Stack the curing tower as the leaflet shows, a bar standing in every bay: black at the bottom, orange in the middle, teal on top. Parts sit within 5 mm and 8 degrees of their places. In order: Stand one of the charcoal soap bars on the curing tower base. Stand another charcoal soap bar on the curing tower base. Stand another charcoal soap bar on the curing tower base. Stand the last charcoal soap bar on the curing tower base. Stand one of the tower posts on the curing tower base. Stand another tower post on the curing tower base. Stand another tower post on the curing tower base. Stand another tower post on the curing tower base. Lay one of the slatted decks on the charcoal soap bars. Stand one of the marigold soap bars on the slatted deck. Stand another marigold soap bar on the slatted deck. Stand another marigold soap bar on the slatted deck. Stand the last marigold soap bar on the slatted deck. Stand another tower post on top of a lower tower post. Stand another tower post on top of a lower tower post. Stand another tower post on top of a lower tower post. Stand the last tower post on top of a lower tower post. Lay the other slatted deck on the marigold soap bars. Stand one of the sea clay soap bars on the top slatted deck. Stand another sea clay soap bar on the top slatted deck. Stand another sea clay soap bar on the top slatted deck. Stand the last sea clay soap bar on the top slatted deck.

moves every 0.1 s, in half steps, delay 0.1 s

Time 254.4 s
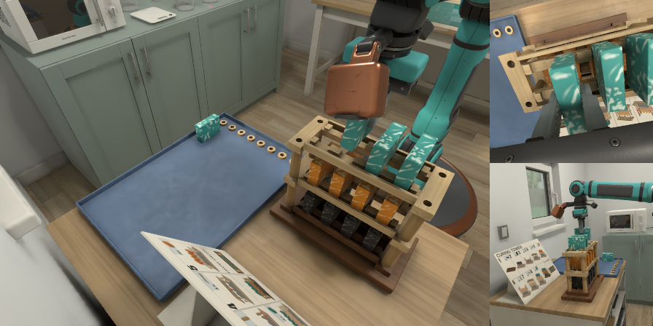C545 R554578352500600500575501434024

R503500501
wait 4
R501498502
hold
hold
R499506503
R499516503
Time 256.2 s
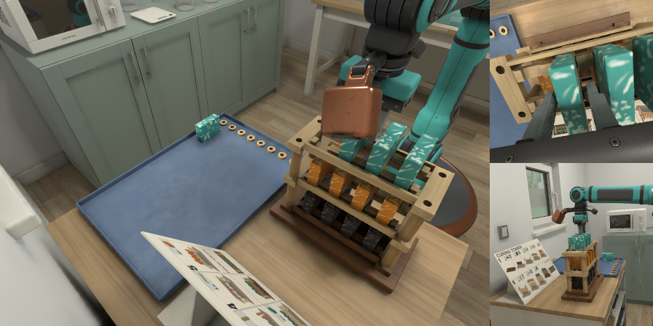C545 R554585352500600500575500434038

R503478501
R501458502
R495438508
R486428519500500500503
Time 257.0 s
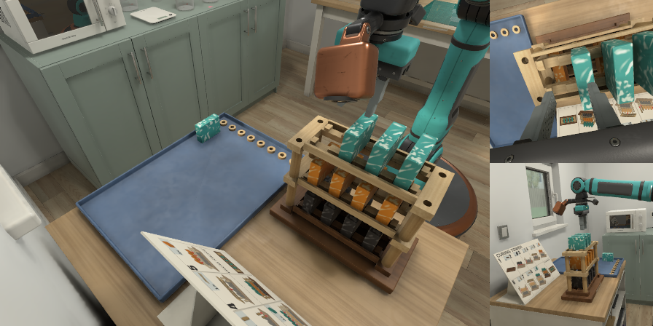C545 R549573357500600500575500434041

R410540597
R410546597500502500500
R412552596
R413556595
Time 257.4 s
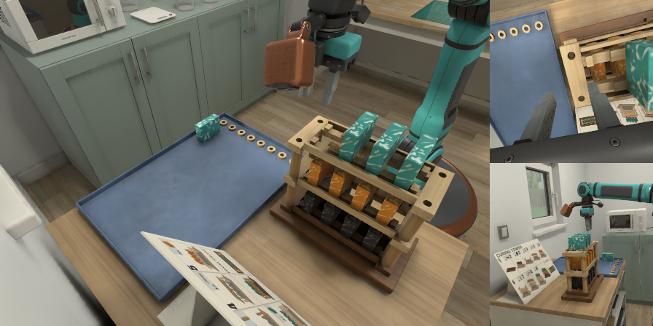C545 R534579373501600500575499434041

R414558592
R414560592
R414562592
R416562591
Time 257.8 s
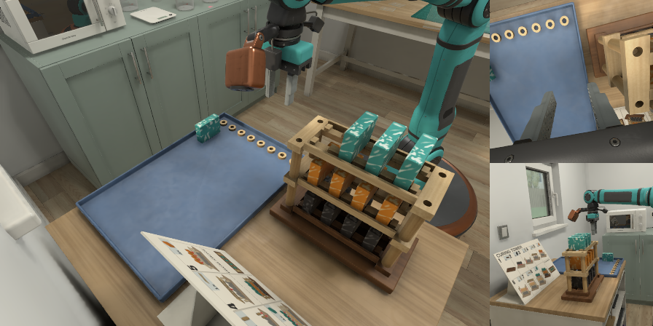C545 R519589389501600499575499434041

R417564590
R419566589501502502500
R419568589
R419568589
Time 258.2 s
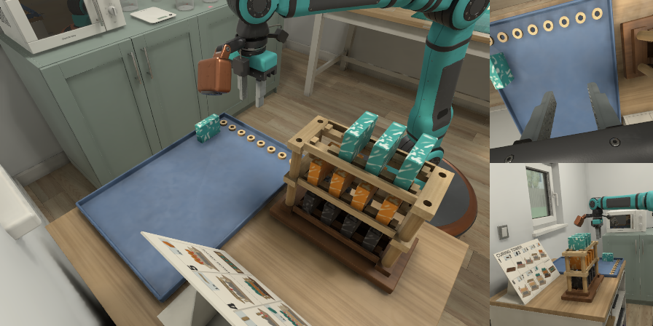C545 R504601405501600499575499433041

R418570587
R420572586
R421574585
R421574585
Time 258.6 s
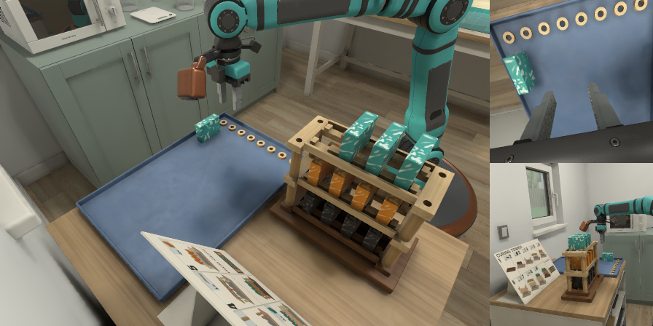C545 R489613420501600499574499433041

R424576581501502502500
R429576576
R448566559
R465552541
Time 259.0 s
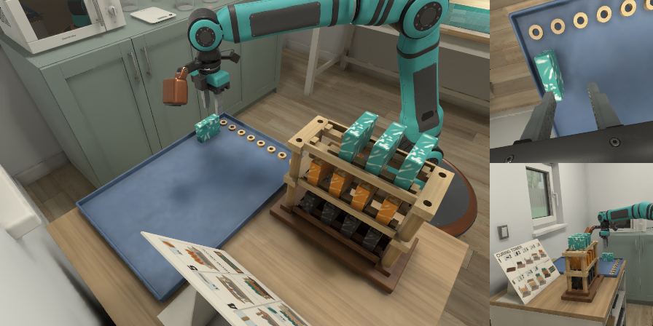C545 R476626434500600500574499432041

R482530521
hold
hold
hold
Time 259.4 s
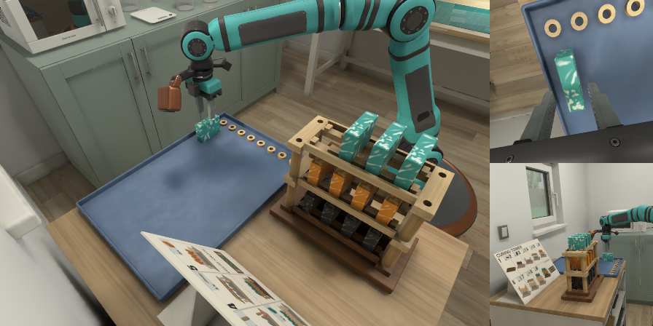C545 R471634439500600500574500432041

hold
hold
R504496500
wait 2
R502512499
R502528499500498500500
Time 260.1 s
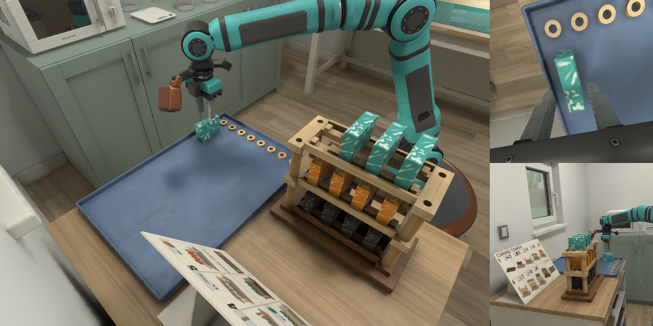C545 R471634439500600500574500432041

R502548499
R503554501
R503548501
R503534501
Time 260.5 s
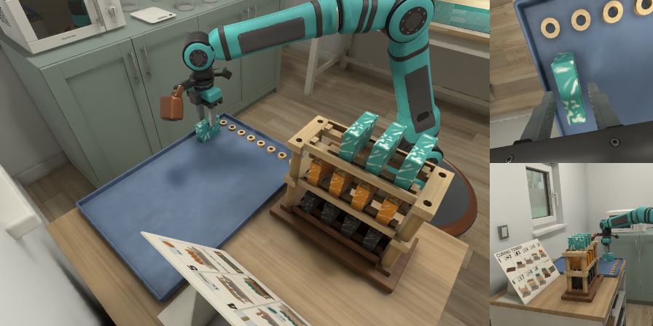C545 R471642439500600500574500433041

R503516501
R503506501
hold
R502498499500500500460
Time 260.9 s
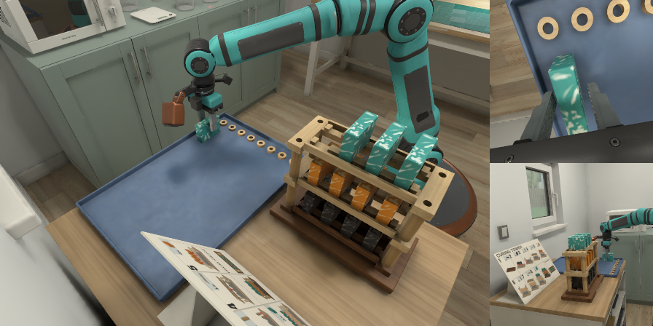C545 R471646439500600500574500433041

R502496499500500500460
R502496499500500500462
hold
R503494501
R503478501
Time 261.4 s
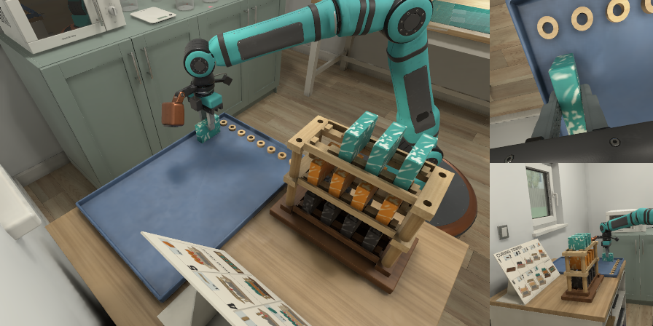C545 R471646439500600500574500433024

R504456500
R514422489
R526398477
R540384458
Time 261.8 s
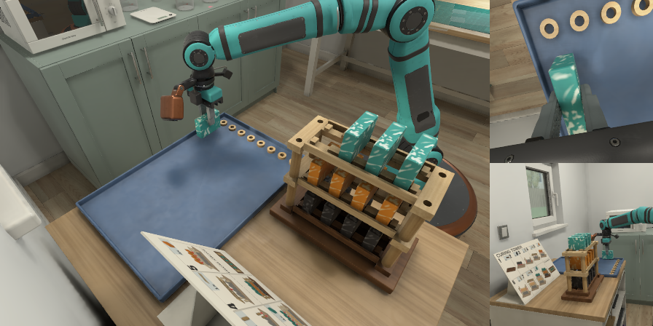C545 R472638438500600500574500433024

R553384445
R564394433
R571400429
R577408423
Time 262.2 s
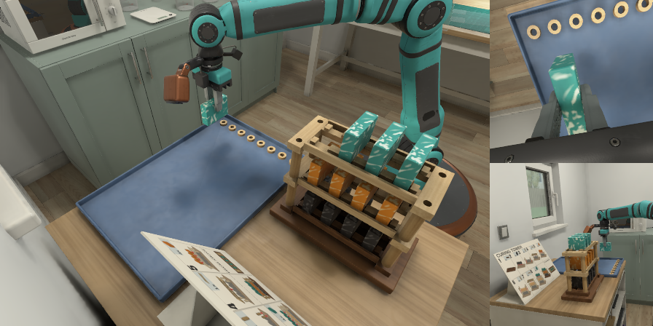C545 R480620429500600500574500433024

R577412420
R580418416500498500500
R581420415
R583424414
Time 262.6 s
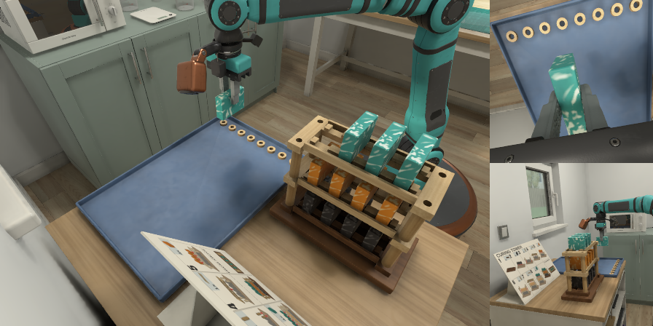C545 R493605415500600500574500433024

R586428412
R586432412
R588434411
R588438411
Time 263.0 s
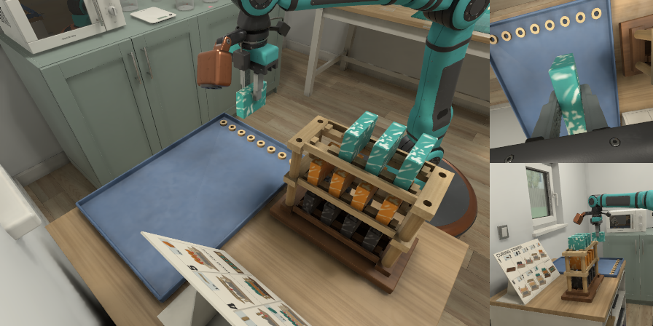C545 R507593400500600501575501434024

R590440407
R590444407
R591446404
R592452406498498501500
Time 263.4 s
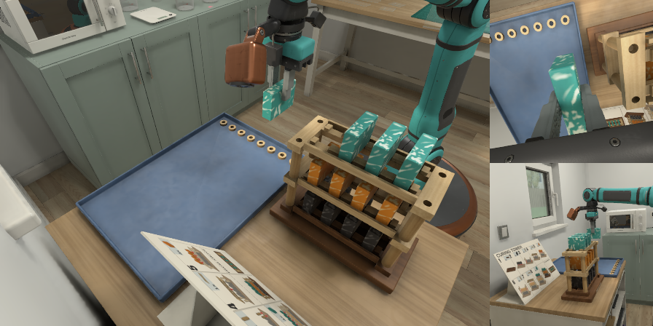C545 R522584384500600501575501434024

R593458403
R590470407
R586480412
R567498434499500498500
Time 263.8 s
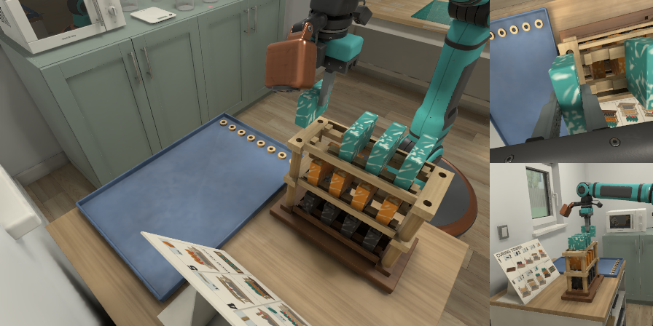C545 R538577368499600500575501434024

R545512455
R522516479
hold
hold
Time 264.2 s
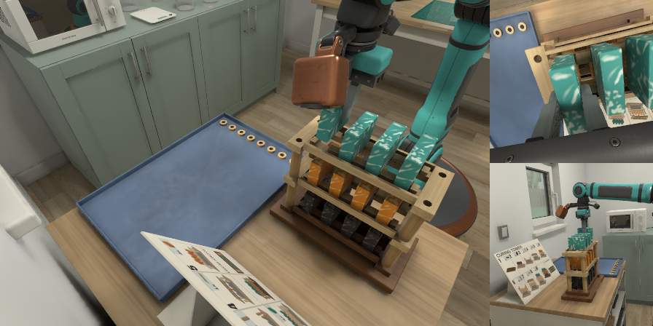C545 R545579360500600500575500434024

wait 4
R501498502
hold
hold
R501508502
R501516502
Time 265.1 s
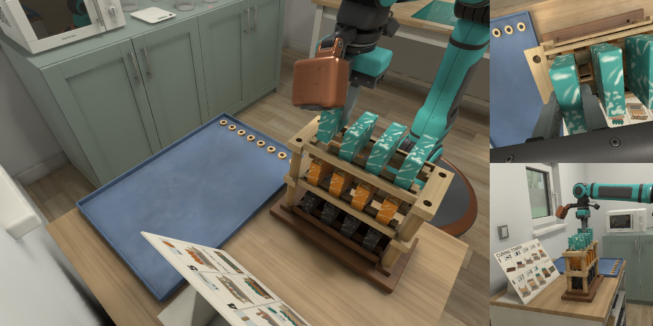C545 R545580360500600500575500434024

R501522502
R501522502
R501516502
R503514501500500500514
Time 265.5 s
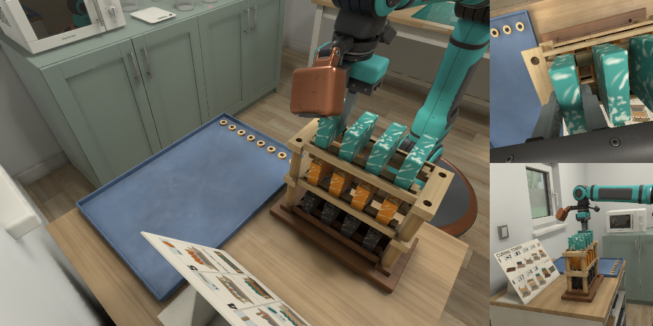C545 R545583361500600500575500434024

R503506501
hold
hold
R501494502
R501482502
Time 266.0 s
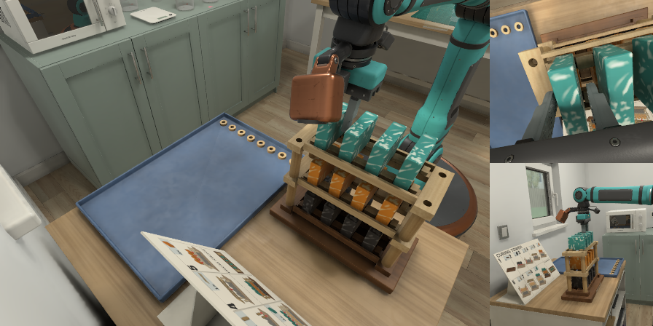C545 R545585361500600500575500434038

R503466501
R508444505
R516432511500500500540
R537428529500500500540
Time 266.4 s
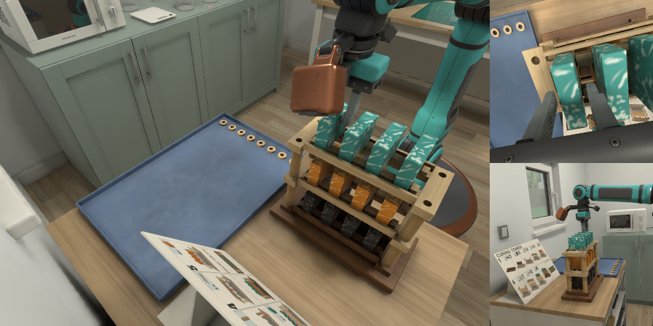C545 R545581361500600500575500434038

R561432547500500500538
R576442561
R580452563
R565472551
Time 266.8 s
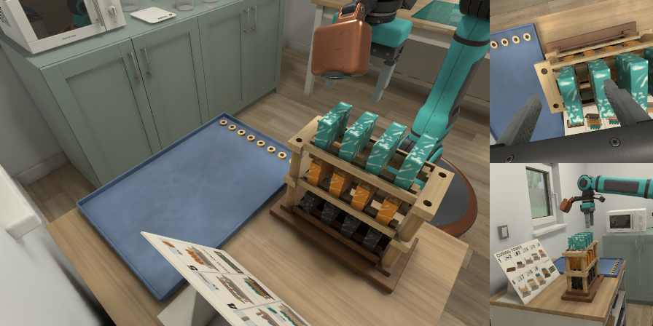C545 R553569367500600500575500434080

R549490536
R526500519
R513500509
hold
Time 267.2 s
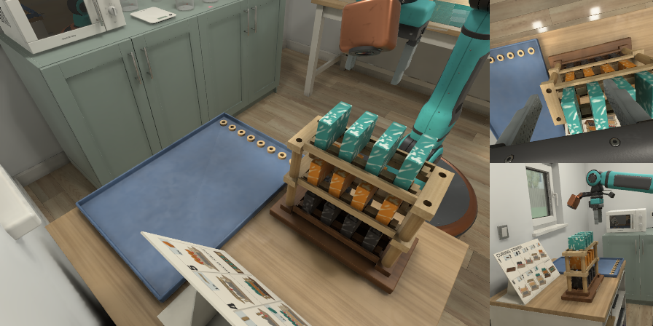C545 R562566374500600500575500434080

hold
hold
hold
hold
